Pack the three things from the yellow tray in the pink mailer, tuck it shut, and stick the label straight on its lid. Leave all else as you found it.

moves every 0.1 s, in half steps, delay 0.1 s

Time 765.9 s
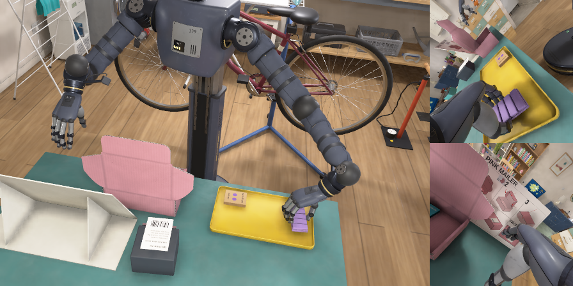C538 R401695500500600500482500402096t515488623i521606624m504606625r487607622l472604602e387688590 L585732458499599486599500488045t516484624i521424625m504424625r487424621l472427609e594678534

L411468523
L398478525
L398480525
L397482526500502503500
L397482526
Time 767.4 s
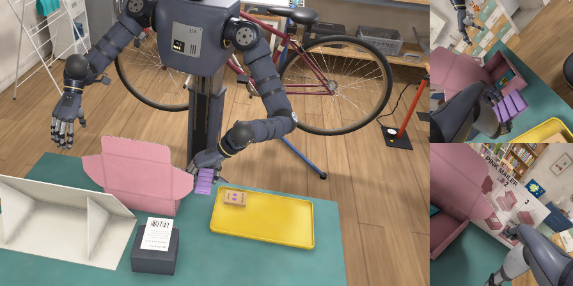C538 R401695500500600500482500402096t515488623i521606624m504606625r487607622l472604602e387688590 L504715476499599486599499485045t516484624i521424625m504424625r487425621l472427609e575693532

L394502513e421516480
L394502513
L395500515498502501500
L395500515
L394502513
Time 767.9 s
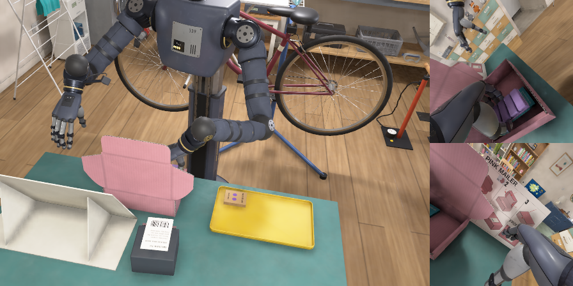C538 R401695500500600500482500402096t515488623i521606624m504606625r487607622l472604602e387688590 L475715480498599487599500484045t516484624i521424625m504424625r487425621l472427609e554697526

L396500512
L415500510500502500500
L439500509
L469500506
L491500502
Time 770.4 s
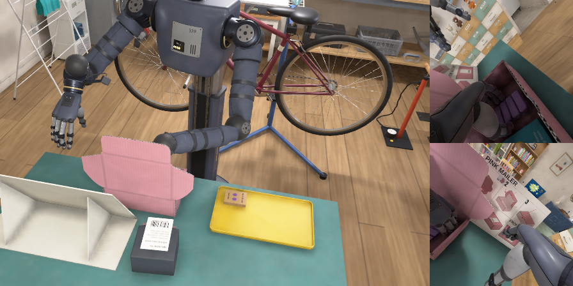C538 R401695500500600500482500402096t515488623i521606624m504606625r487607622l472604602e387688590 L449734484497599486598500483051t516487624i521421625m504421625r487422621l472424609e535700529

L503420508i500496500m500496500r500495500e495486486
L509418505
L524424502l499496500
L556448495
L587476489t499500500
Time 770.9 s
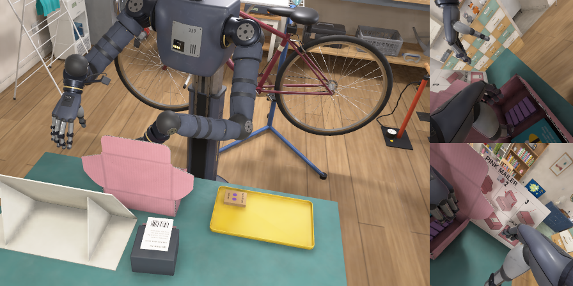C538 R401695500500600500482500402096t515488623i521606624m504606625r487607622l472604602e387688590 L453713485497599486598500483059t516490624i521416625m504416625r487416621l473414609e536696525

L602496485502498499500
L603500484
L603502484
L602502485
L602502485e569496520
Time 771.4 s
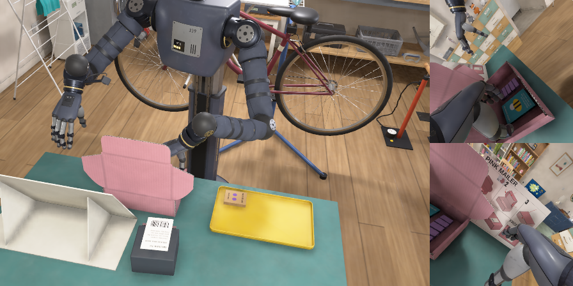C538 R401695500500600500482500402096t515488623i521606624m504606625r487607622l472604602e387688590 L481712480498599486599500484059t515491624i521416625m504416625r487416621l472413609e557696527

L603502484
L603504484500498500500
L603504486
L602512492
L600520499
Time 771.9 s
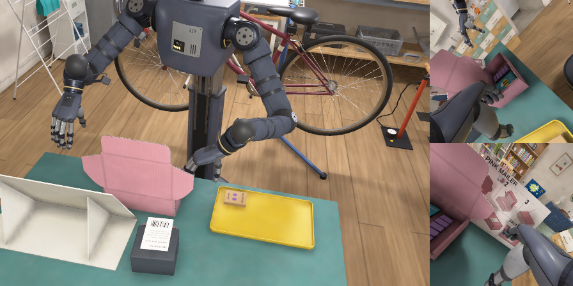C538 R401695500500600500482500402096t515488623i521606624m504606625r487607622l472604602e387688590 L509713476497599486599501484059t515491624i521416625m504416625r487416621l472413609e577693533

L596530507502498499500
L591536513e551496549
L577532514e537498545
L554524511
L528514506
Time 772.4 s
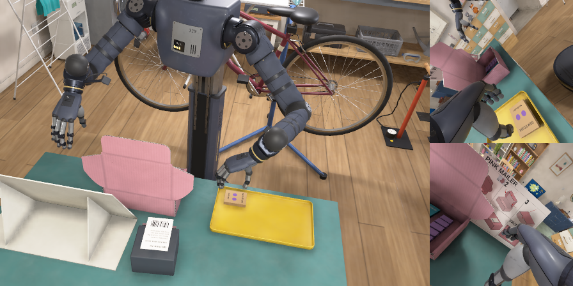C538 R401695500500600500482500402096t515488623i521606624m504606625r487607622l472604602e387688590 L534721479497599486599501485059t515491624i521416625m504416625r487416621l472413609e592691545

hold
L500500500
hold
L500502500t500504500i500496500m500496500r500496500l500496499
L500512500t500512500i500487500m500487500r500487500l501492498
L501522502t500514500i500487500m500486500r500487500l501491497
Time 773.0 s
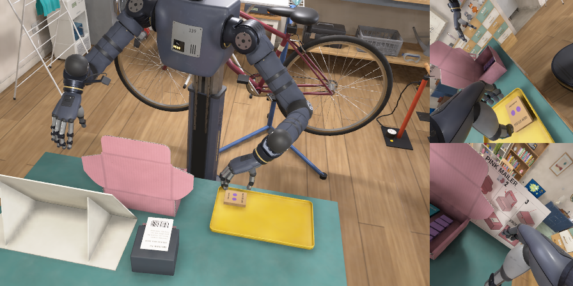C538 R401695500500600500482500402096t515488623i521606624m504606625r487607622l472604602e387688590 L536723479498599486599500485060t515491624i521416625m504416625r487415622l472413609e593690548

L501528502i500490500r500490500l500493497
L501528502l500495498
L501528502
L501528502
L501528502
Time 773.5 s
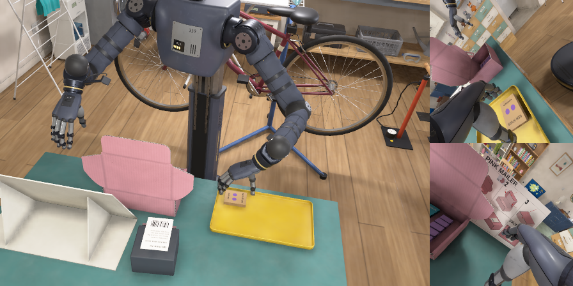C538 R401695500500600500482500402096t515488623i521606624m504606625r487607622l472604602e387688590 L536730480498599486599500485088t515505624i521402625m504402625r487402622l472401605e593692549

L500528500
L500526500
L500524500
L500516500
hold
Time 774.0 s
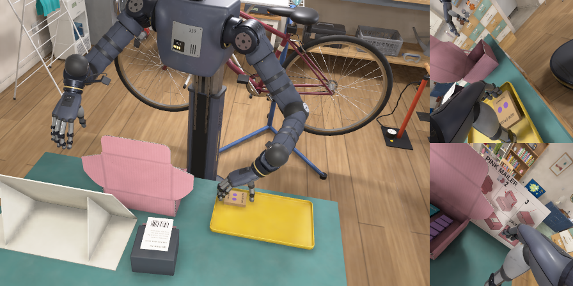C538 R401695500500600500482500402096t515488623i521606624m504606625r487607622l472604602e387688590 L536737480498599486599500485088t515505624i521402625m504402625r487401622l472401605e591694551

hold
Lt500496500i500504500m500504500r500504500l500503502
Lt500495500i500505500m500505500l500504502
Lt500495500m500505500r500505500
Lt500495500i500505500m500505500r500505500l500502501
Lt500495500i500506500m500505500r500505500l500504501
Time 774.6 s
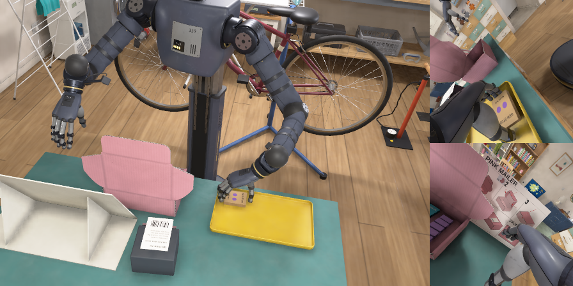C538 R401695500500600500482500402096t515488623i521606624m504606625r487607622l472604602e387688590 L536738480498599486599500485080t515500624i521405625m504406625r487405622l472405607e591694551

Lt500495500m500505500r500505500l500504502
Lt500499500i500506500m500501500r500505500
Lt500501500i500506500r500505500l500508501
Li500507500m500499500r500499500l500507501
Li500507500l500506500
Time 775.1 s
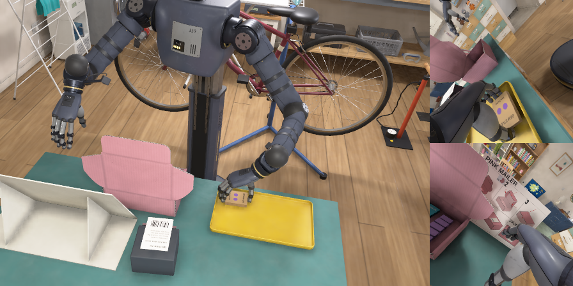C538 R401695500500600500482500402096t515488623i521606624m504606625r487607622l472604602e387688590 L536738480498599486599500485073t515498624i521410625m504410625r487412622l472411609e591694551

Lt500494501i500503501m500501500r501500500l500499500
Lt500485501i500506501m500504500
Lt501477500i500510501m500506500r500502500
Lt501478499i500512500r500503500
L498500501m500505500
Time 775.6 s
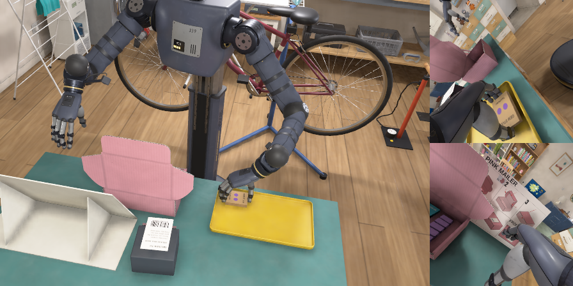C538 R401695500500600500482500402096t515488623i521606624m504606625r487607622l472604602e387688590 L536738480498599486599500485070t515496625i521411626m504411625r488411622l472414609e591694551

L498488501
L500472500i499513499m500506499
L496454498r500503500
L486444498
L461440492
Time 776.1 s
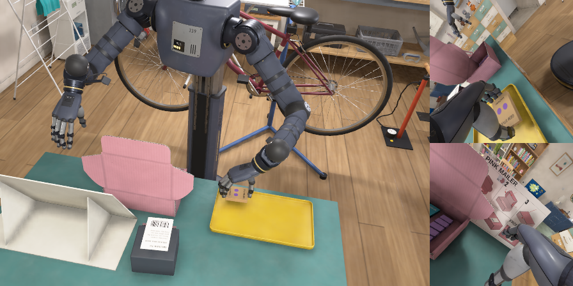C538 R401695500500600500482500402096t515488623i521606624m504606625r487607622l472604602e387688590 L536730479498599486599500485069t515496625i521412625m504412625r488412622l472414609e592693550

L436442486
L419450484500502500500
L412460487
L407470494
L406478499
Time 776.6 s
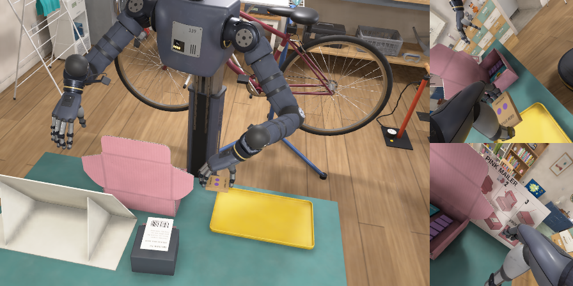C538 R401695500500600500482500402096t515488623i521606624m504606625r487607622l472604602e387688590 L516717476498599486599500484069t515496625i521412625m504412625r487412622l472414609e584692538

L404488503e433518468
L402496507500502500500e430518475
L402500510e430514478
L402502510
L403504512
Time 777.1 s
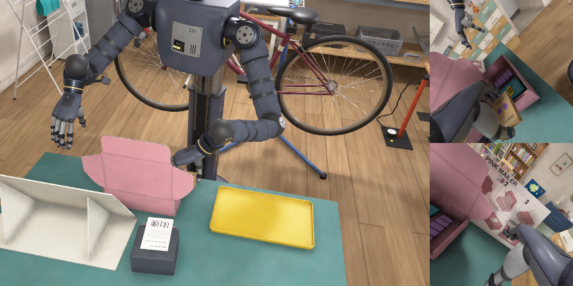C538 R401695500500600500482500402096t515488623i521606624m504606625r487607622l472604602e387688590 L489715478499599487599499483069t515496625i521412625m504412625r487412622l472414609e566695529

L406502512498502501500
L422500510
L442500507
L470500503t499480499i500512500m500504500r500503500
hold
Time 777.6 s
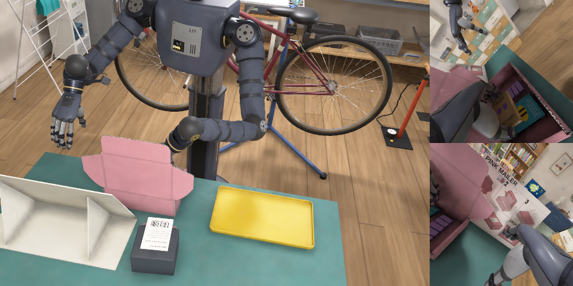C538 R401695500500600500482500402096t515488623i521606624m504606625r487607622l472604602e387688590 L468716480498599486598499482069t515496625i521412625m504412625r487412622l472414609e549696525

hold
hold
L500500500
L500510500
L500528500
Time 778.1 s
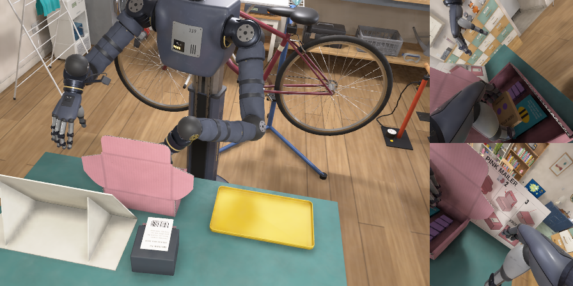C538 R401695500500600500482500402096t515488623i521606624m504606625r487607622l472604602e387688590 L467716480498599486598500483069t515496625i521412625m504411625r487412622l472414609e548696525

L503548500
L503562500
L502560499
L500544500
L500528500
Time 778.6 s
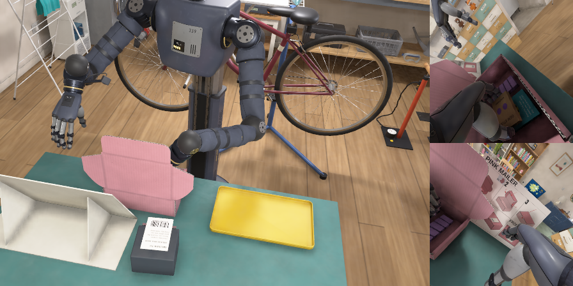C538 R401695500500600500482500402096t515488623i521606624m504606625r487607622l472604602e387688590 L468730480498599486598499483069t515496625i521412625m504411625r487412622l472414609e549700529

L498522501
L501516502
L501508502
hold
hold
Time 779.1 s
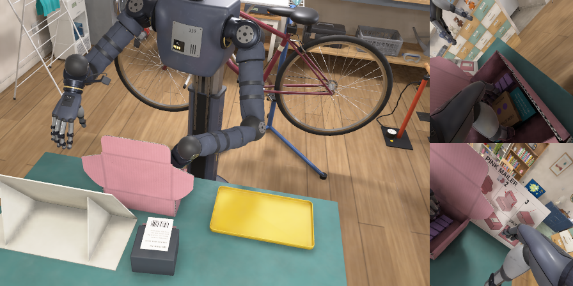C538 R401695500500600500482500402096t515488623i521606624m504606625r487607622l472604602e387688590 L468734480498599486598500483069t514496625i521412625m504411625r487412622l472414609e549701530

R498500494500500493500t500508501i500492501m500492500r500492500l500494503 L500500500t500490500i500506500m500502500r500502500
R496502485497502482500t500512501i500488501m500488500r500488500l500491505 L500498500t501500500i500500501m500501500r500500501
R496504478495502474500t500512501i500487501m500488500r500488500 L500496500t500501500i500498500m500498500r500498500l500498500
R495504474493502468500t500512500i500489500m500488500r500488500l501494503 L500490500t500502500i500497500m500497500r500497500l500497500
R495502471490502465500t500512500i500488500m500488500r500488500l501491503 L500474503t499503500i500496499m500496500r500496499l501499500
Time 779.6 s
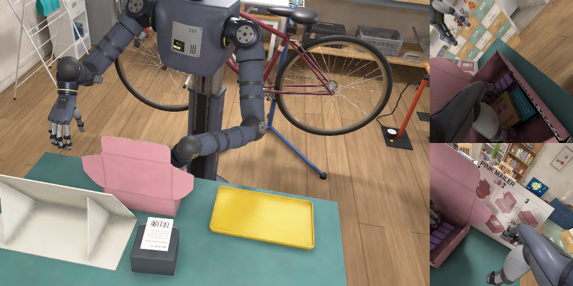C538 R401696496515599497481500402079t515500624i521593626m504594625r488595622l472596607e388689590 L468733480498599486598500483073t515498624i521410625m504410625r487411622l472413609e549701530

R494504472490502465500t500513500i500489500m500488500r500488500l501490502 L501456504t500506500i500493500m500494500r500492500l500492497
R495504474492504466500t500513500i500489500m500488500r500488500l500489501 L502436506t500504500l500491497
R496504472492504466500t500511500i500488500m500488500r500488500l500488500 L503422508501498502500i500497500
R498506471492502463500t500510500i500489500m500488500r500489500l500488500 L516424508505494504500e504490489
R500506470492502463500t500508500i500494500m500495500r500495500l500495500 L529440508509490505500
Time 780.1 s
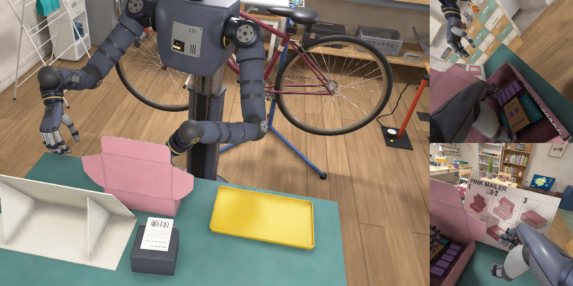C538 R401696488547587489479499402042t515518624i521575626m504575625r488576622l473579609e391691588 L469717481497599486599501484085t515503624i521403625m504404625r487403622l473404606e550698527

R501506472492504466500t500502500i500497500m500496500r500496500l500495500 L539460508516482511500
R502504470492504466500t500502500 L548474506519476515500
R504504472490504465500t500502499i500496499m500497499l500497500 L554482504519474515500
R505504471490502465500t500502500i500499500m500499500 L556486505521476514500
R504508469493502465500t500501500 L555486503522476516500
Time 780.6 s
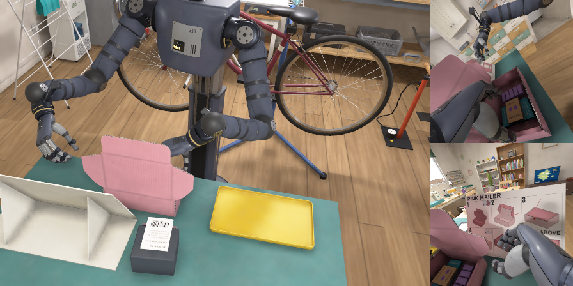C538 R402697480574565481476499403030t515524624i521568625m504569625r488570622l473572609e397692584 L481708484486599500599514505085t515503624i521403625m504404625r487402622l473404607e558699531

R504506469493502468500e506492485 L554486501522474516500
R505504476494504472500e501494492 L553488497521474514500
R501504484496504478500 L551488494521474514500
R501500492 L547488492521474514500
R500500497499500498500 L544490489521474517500
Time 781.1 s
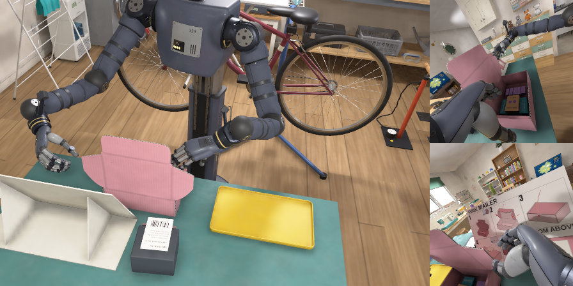C538 R404698473588542477474500403030t515525624i521569626m504569625r488570622l473572609e399691579 L495704484470594515591524532085t515503624i521403625m504404625r487402622l473404607e569702540

L541492484521474517500
L541492481521474514500
L541492481521476514500e503508518
L540490480519476515500
L537492479519474515500
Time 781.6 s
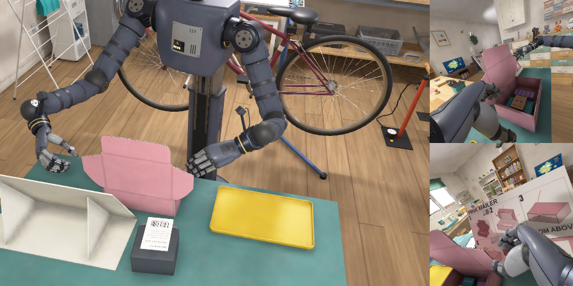C538 R404697473587542477474500403030t515525624i521569626m504569625r488570622l473572609e400690579 L506701479451584523576529559085t515503624i521403625m504404625r487402622l473404607e572704546

L536492478521474514500
L530492477522474516500
L525494476521474517500
L518496474519474515500
L512496470521474514500
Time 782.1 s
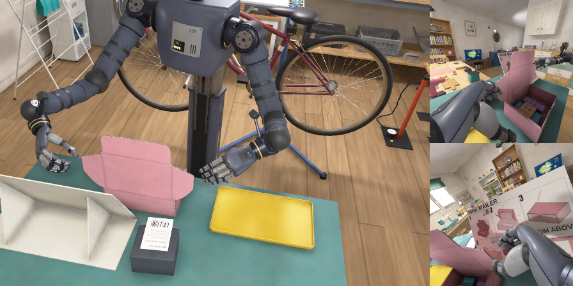C538 R404697473587543477474500403030t515525624i521569626m504569625r488570622l473572609e400690579 L513699473433570524554525581085t515503624i521403625m504404625r487402622l473404607e572706550

L504498466521474514500
L498498464519474515500
L492498463519474515500
L488500464521474517500
L485500464519474515500
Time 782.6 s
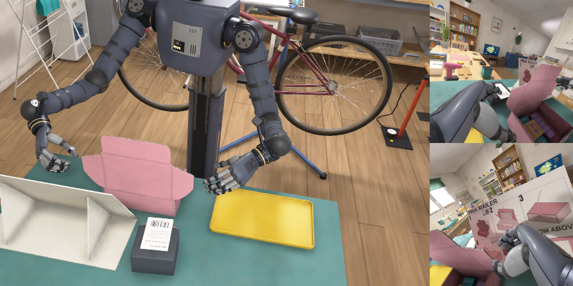C538 R404697473587543477474500403030t515525624i521569626m504569625r488570622l473572609e400690579 L513698463418555517529513595085t515503624i521403625m504404625r487402622l473404607e568708549

L485500464519474515500
L487500470517478512500
L489500479512484509500
L493500488506492505500
hold
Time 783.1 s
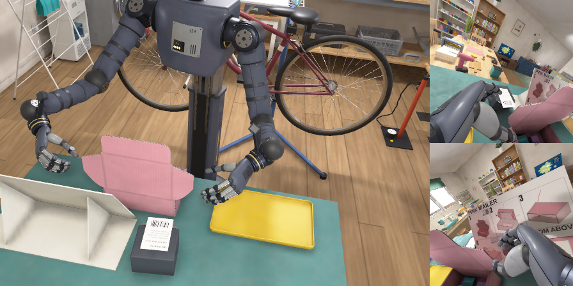C538 R404697473587543477474500403030t515525624i521569626m504569625r488570622l473572609e400690579 L509697454410542508509500600085t515503624i521403625m504404625r487402622l473404607e561709548

hold
hold
R516498498t500502500i500498500m500499500r500496500l500496500 L482498506t500492500i500510500m500508500r500507500l500508503
R532496496t501511498i500493499m500497499e505508506 L465496510t500488500i500513500m500512500r500511500l500512503
R536496495t500503500i500498500m500499500e497506510 L460496508i500513500m500512500r500511500l500512502
R532498496t501511497i500493498m500496499e493504510 L465496507t500490500i500513500m500512500r500511500l500509500
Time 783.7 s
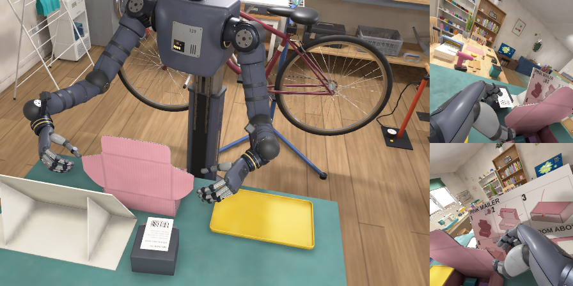C538 R407697472587543477474500403026t515527624i521567625m504568625r488567622l473569609e400691580 L505697455410542508509500600071t515497625i521412625m504410625r487408622l473412609e559710548

R530500497t499497501i500501500m500498500e492502509 L466498506t500490500i500512500m500512500r500512500
R529500495t500503500i500497500m500499500e499504506 L469500506t500490500i500512500m500512500r500512500l499507499
R529500495t499494502i500503501m500501501 L468500507t500490500i500512500m500513500r500512500l500510500
R529500495t500497501m500500501 L469500506t500490500i500504500m500506500r500511500l500510500
R518500497 L482498503t500490500i500505500m500506500r500506500l500504500
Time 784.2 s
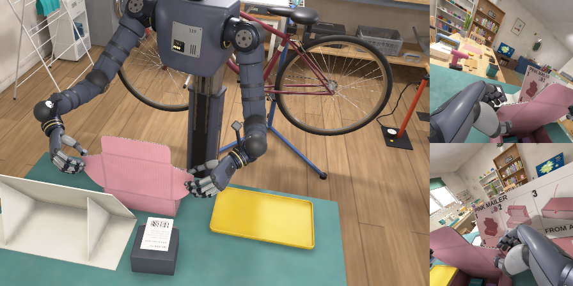C538 R416697471587543477474500403018t515532624i521563625m504566625r488566622l473568609e400693581 L495697457410542508509500600038t515482625i521430625m504429626r487426622l472426609e555711549

Rm500499500 Lt501498499m500502499r500504500l500503500
L500500500t501493498i500508499m500505499
Lt500498500i500501500m500501500
Rt500505500i500496500m500495500r500496500l500496500 Lt500492499i500502499m500502500r500506500l500506500
Rt500506500i500495500m500494500r500495500l500495500 Lt499498501i500503501m500504501
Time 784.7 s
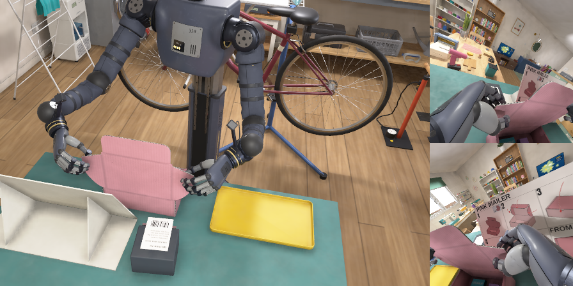C538 R418697470587542477474500403022t515529625i521565625m504566626r488566622l473568609e401693581 L493697457410542508509500600020t516472623i521438625m504436625r487434622l473432610e553711549

Ri500495500m500494500r500495500l500495500 Lt500497500i500503500m500505500r500506500l500506500
Rt500505500i500495500m500494500r500495500l500495500 Lt500498501i500503501m500505500r500506499l500506500
Rt500505500i500495500m500494500r500495500l500495500 Lt500497501i500505500m500506500r500506500l500506500
Rt500505500i500495500m500494500r500495500l500495500 Lt500496500m500505500r500506500l500506500
Rt500505500i500494500m500494500r500495500l500495500 Lt500495500i500506500m500505500r500505500l500506500
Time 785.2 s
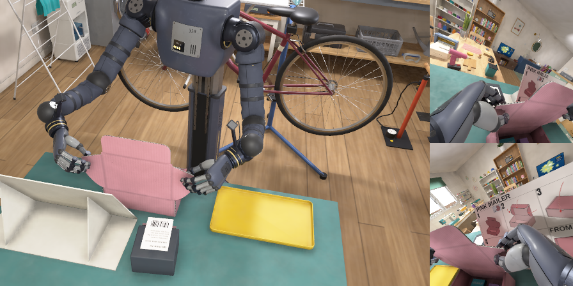C538 R418697470587542477474500403006t515536625i521558626m504557626r488559622l472561609e401693581 L493697457410542508509500600012t515467625i521441626m504441625r487443622l472441610e553711549

Rt500502500i500494500r500495500l500495500 Lt500494500i500506500m500506500r500505499
Rt500504498i500498499m500498498r500493500l500493500 Lt500495500i500506500r500501499
R503500500t501512495i500496497m500497497 Lt500498500i500503500m500501500r500501500l500502499
Rt502519492i499494496m500496497r500497499 Lt501492497i500504498m501501498r501502499l500504499
Rt502521492r501496498 Lt501485494i499507496m501503497
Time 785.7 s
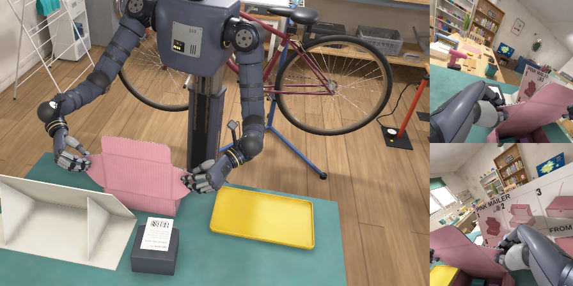C538 R418697470587543477474500403000t515538625i521552625m504553625r487552623l472552609e401693581 L493697457410542508509500600001t515463625i521448626m504447626r487447622l472447609e553711549

Rt502519493m501495498r501495498 Lt502481492i499510495m501505497r501503499
Ri500493497r501496498 Le526492498
Li499511496m500506498l501500500e561482494
Rr501496498 Le577474489
Le579468487
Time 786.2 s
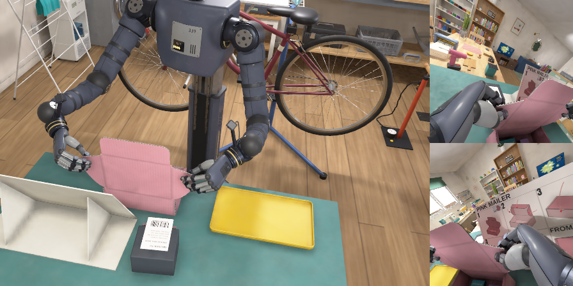C538 R418697470587543477474500403000t516540624i521553625m505553625r487552622l472551609e401693581 L493697457410542508509500600000t515460624i521447625m504448625r488448622l472451609e560709548

Le575462486
Le569458482
Le565454480
Le561450478
Le555446476
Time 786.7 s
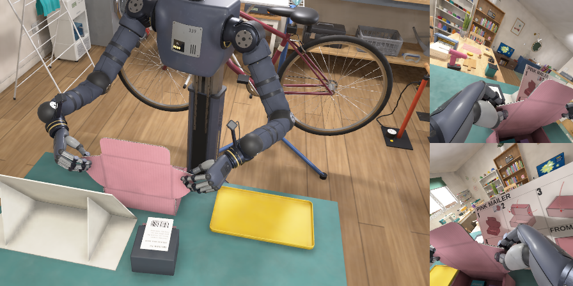C538 R418697470587542477474500403000t516540624i521553625m505553625r488552622l472551609e401693581 L493697457410542508509500600000t515461624i520448626m504448625r488448622l472450609e580699544

Le547444476
Le542442475
Le536442475
Le532444476
Le525444476
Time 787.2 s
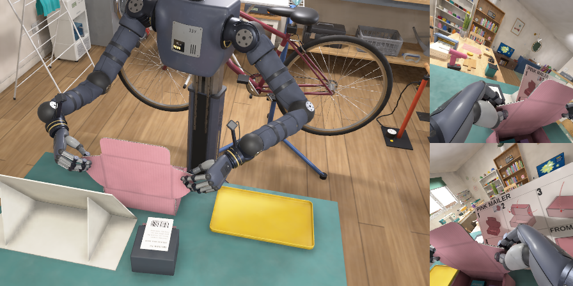C538 R418697470587543477474500403000t516540624i521553625m505553625r488552622l472551609e401693581 L493697457410542508509500600000t515461624i520448626m504448625r488448622l472450609e593683537

Le520450480
R501500504500506500500 L501502504502494499500
R500500510500514500500 L500500510502486499500e509498508
R502500516502522499500 L499500518500480500500e499532528
R506500518502528499500 L497500522500474500500e484572548
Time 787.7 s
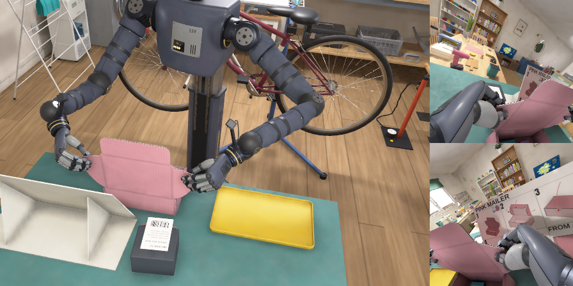C538 R418697471586543472470500405000t516540624i521553625m505553625r488552622l472551609e401695584 L493697458410543504504499600000t515461624i520448626m504448625r488448622l472450609e597674534

R510500520500530500500t501517493i499493498r501495497 L497500522500468500500
R513500520500532500500 L496502521500464500500
R517502519500536500500 L493502520500464500500
R521502517499536498500e544536534 L490502523501464502500
R523502517500534497500e545530529 L487502523501464502500
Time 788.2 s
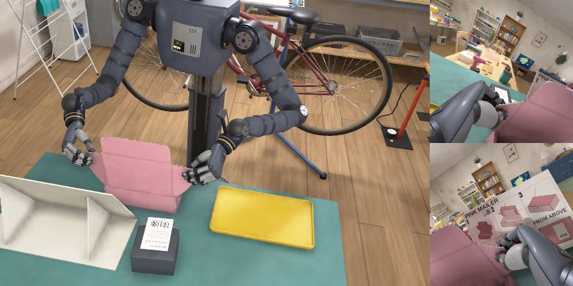C538 R419697475574543448443499418000t516540624i521553625m505553625r488553622l472551609e406705596 L493697462413543477475501597000t515461624i520448626m504448625r488448622l472450609e588696549

R525502513502534499500e553526520 L484502522501462502500t502484494l500501500
R527502509502536499500e563526512 L480504520501462502500
R527502509502536499500e570522509 L477504520501464502500
R529504508502534499500r500497498e575518506 L476504518501466502500
R529504505502534499500e576512500 L475504517501466502500e414524526
